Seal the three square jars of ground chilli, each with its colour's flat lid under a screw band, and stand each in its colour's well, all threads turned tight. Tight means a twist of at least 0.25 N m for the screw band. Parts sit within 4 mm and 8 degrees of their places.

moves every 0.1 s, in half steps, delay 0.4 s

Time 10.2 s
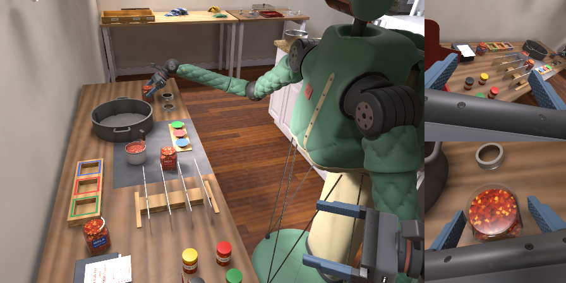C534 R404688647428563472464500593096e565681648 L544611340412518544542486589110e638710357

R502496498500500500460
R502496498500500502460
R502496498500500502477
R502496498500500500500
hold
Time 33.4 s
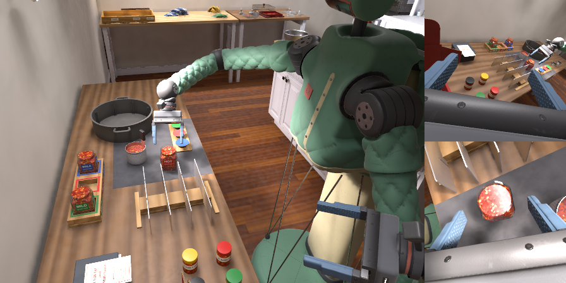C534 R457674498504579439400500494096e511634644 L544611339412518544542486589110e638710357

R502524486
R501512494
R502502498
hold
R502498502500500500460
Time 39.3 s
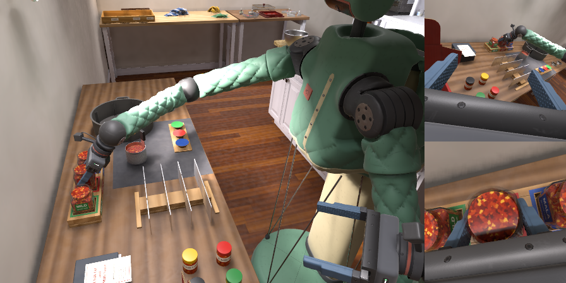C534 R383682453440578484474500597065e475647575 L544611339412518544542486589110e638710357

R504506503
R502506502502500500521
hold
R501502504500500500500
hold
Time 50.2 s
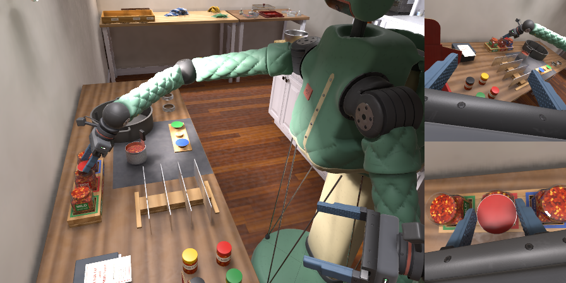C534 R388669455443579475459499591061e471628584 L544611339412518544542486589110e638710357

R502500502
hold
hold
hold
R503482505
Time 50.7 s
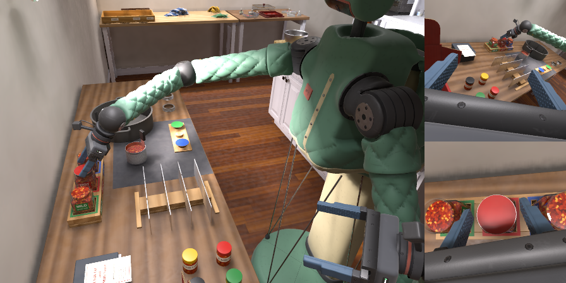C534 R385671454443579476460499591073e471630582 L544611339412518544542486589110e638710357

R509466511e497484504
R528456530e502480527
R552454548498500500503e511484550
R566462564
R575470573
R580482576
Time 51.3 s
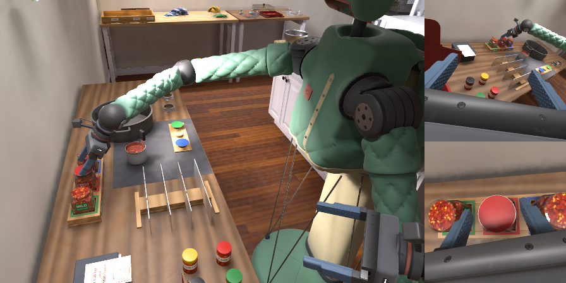C534 R386668454443579476460499591073e471628583 L544611339412518544542486589110e638710357

R580484576
R579488573e536492576
R580488576e540488576
R580486576e544492575
R578486575e547490571
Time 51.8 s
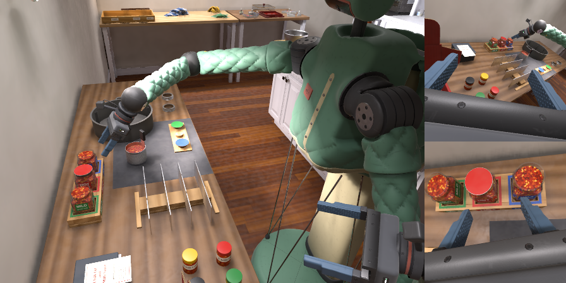C534 R404660471443578475460500591076e478625603 L544611339412518544542486589110e638710357

R580488578500502498500
R580486578
R578486575
R582486578e565478574
R582486578
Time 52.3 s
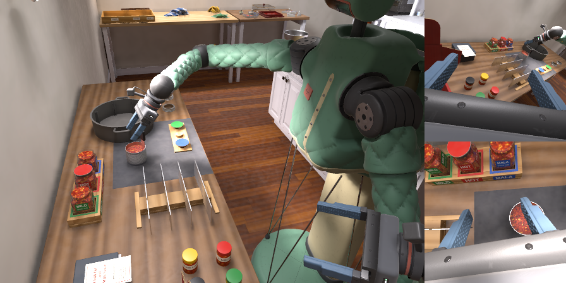C534 R425656491443578475460500591076e490622626 L544611339412518544542486589110e638710357

R577488573
R570496574
R557508570
R540528562
R525550552
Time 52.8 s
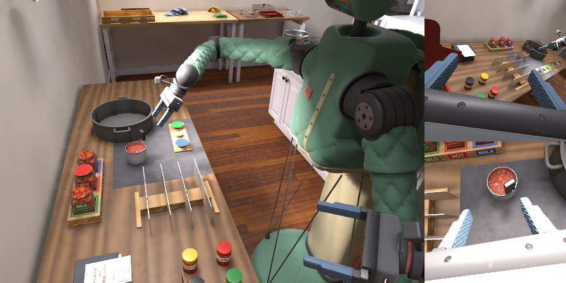C534 R447653511443578476460500592076e508617647 L544611339412518544542486589110e638710357

R521568537e541504524
R525576522e526510514
R531580510
R532578504
R528562500
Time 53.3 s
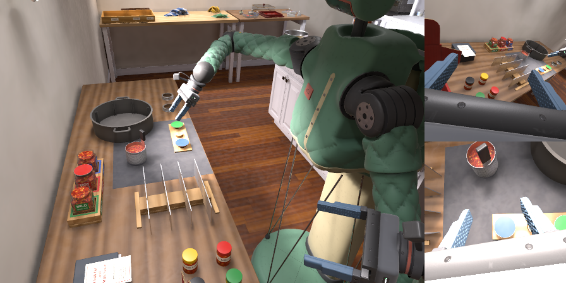C534 R460659529443579475460500592076e529614663 L544611339412518544542486589110e638710357

R520540499
R512518500
R506504501
R502498500
hold
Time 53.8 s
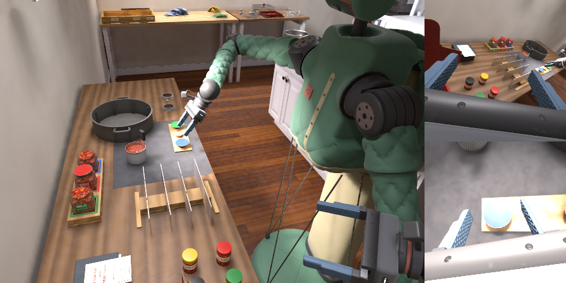C534 R467679532443579476460500592076e534619665 L544611340412518544542486589110e638710357

hold
hold
R502496498
hold
R502498498
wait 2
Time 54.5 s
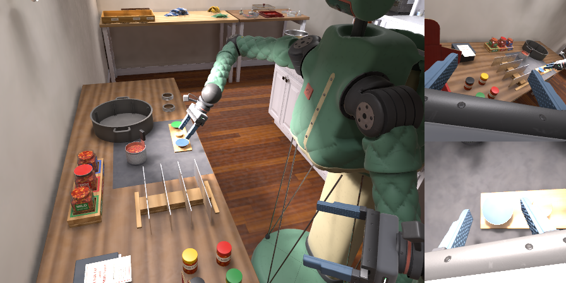C534 R469682532443579476460500592076e535620665 L544611339412518544542486589110e638710357

hold
R496512499500502500500
R492526497
R492532497
R490534497
R493528495e486512488
R494524497
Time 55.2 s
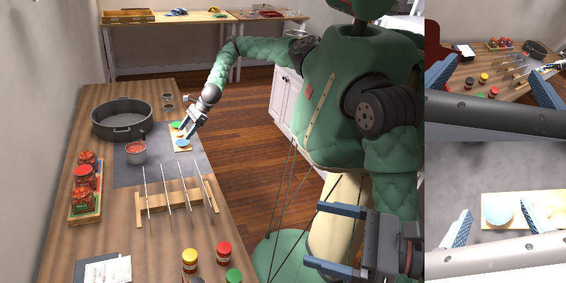C534 R468683532443579476461500592076e534621664 L544611339412518544542486589110e638710357

R496514499
hold
hold
R502496500500500500481
hold
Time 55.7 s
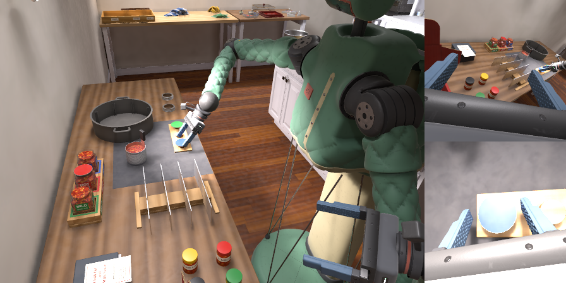C534 R466692531443579476461500592076e532625662 L544611339412518544542486589110e638710357

hold
hold
hold
hold
R498482500
R492464499
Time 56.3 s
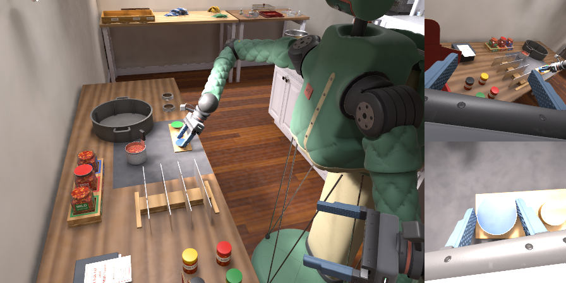C534 R465693531443579476461500592060e531625662 L544611339412518544542486589110e638710357

R484440500
R474418500
R470404498e482466498
R470398496e479468493
R473398488500502500500e471472488
R475406478
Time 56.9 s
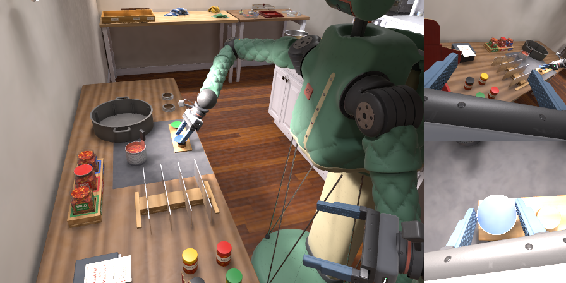C534 R463686530443579476461500592060e531623662 L544611340412518544542486589110e638710357

R474426466500502502500
R472448456
R451468449500504500500
R430488448500504500500e426512437
R419498444500504502500e426514433
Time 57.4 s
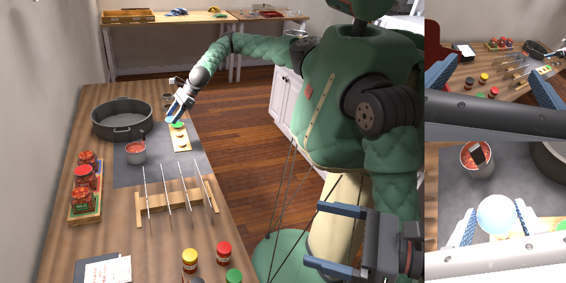C534 R455659528443579477462500592060e525614660 L544611339412518544542486589110e638710357

R417500444e432516434
R417500446500502502500e435518428
R417498446500504502500e437514429
R415500446e440512425
R413500446500504500500e442512423
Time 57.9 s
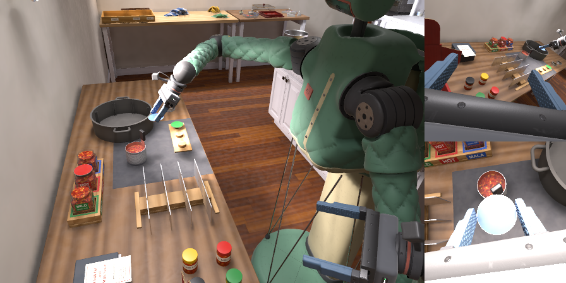C534 R439653514443579478465500594060e507616646 L544611339412518544542486589110e638710357

R413500446e446510424
R413504444500504502500e448512420
R418512448e454514421
R424524453500502502500e460518424
R438540463500502502500e472524440
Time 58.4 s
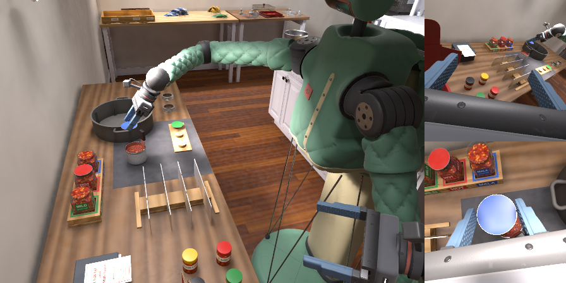C534 R415653499442579480468500595060e491619627 L544611339412518544542486589110e638710357

R457552476e482528453
R479548491e492526471
R494536499
R502516502498502500500
hold
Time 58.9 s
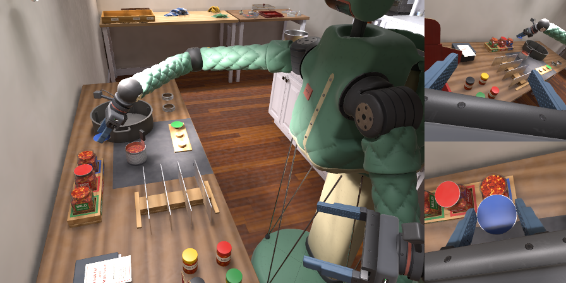C534 R393660484441579482470500595060e480623609 L544611339412518544542486589110e638710357

R502496502500500500500
R502498502
R500498502
R488498498
R476498497
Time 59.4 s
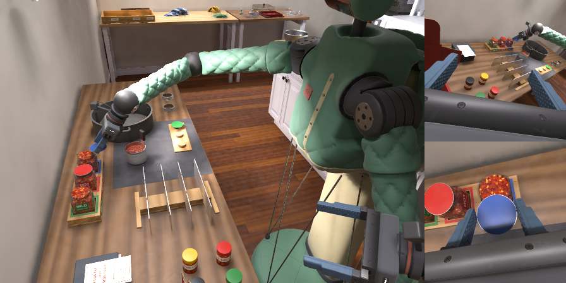C534 R390668483441579482471500596060e479627606 L544611339412518544542486589110e638710357

R461498493
R453500487
R461504489
R476506495
R488510498
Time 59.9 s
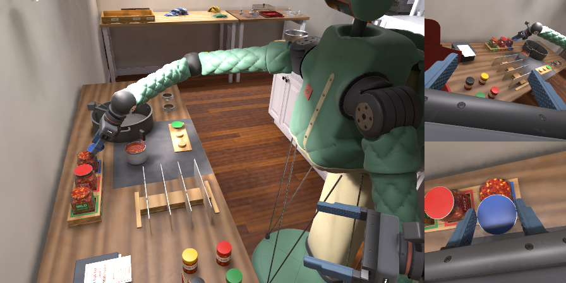C534 R387668482441579482471500596060e478627604 L544611339412518544542486589110e638710357

R496510501500500502513
R501506504
R504500503500500500500
hold
hold
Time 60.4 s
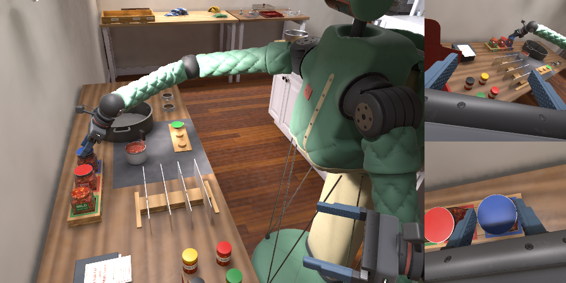C534 R378670479441579482471500596060e476628598 L544611339412518544542486589110e638710357

hold
hold
hold
R501496504
hold
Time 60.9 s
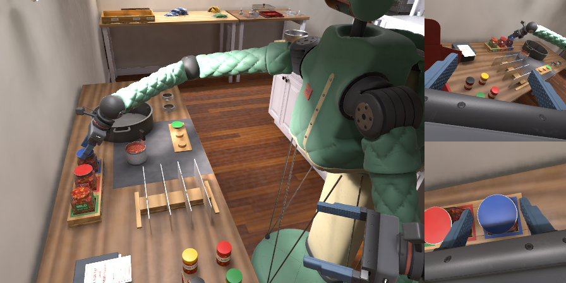C534 R378672479441579482471500596073e476628598 L544611339412518544542486589110e638710357

R501498504
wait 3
R505480505
R511464512500502500500e496482501
R530454534500508498500
R551456555500514498503
R564464576500518498500
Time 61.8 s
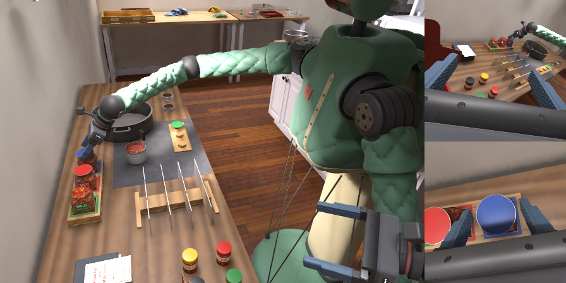C534 R378671480441579482471500596073e476628598 L544611339412518544542486589110e638710357

R573474585500518498500
R575482585501518496500e537490570
R577486585501520496500
R577486587500522498500
R575488585500522498500
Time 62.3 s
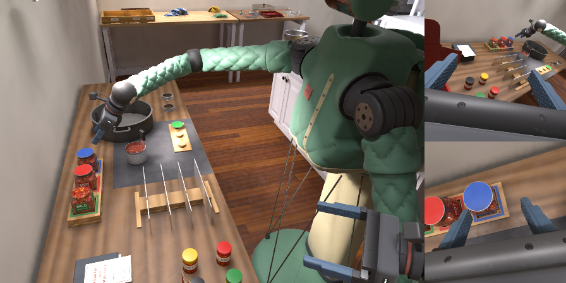C534 R390661493440579489481500598076e480624609 L544611339412518544542486589110e638710357

R577486587500520498500
R578486590500520498500e552486566
R578488590500522500500e554482564
R579488588500522500500
R577488587500520500500
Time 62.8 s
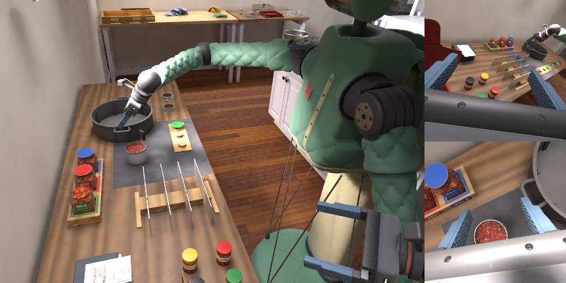C534 R412657518441580501502500600076e495621633 L544611339412518544542486589110e638710357

R575488587502520500500
R575486585502520500500
R577486587500522500500
R573494585500520500500
R567502584502520502500e572474550
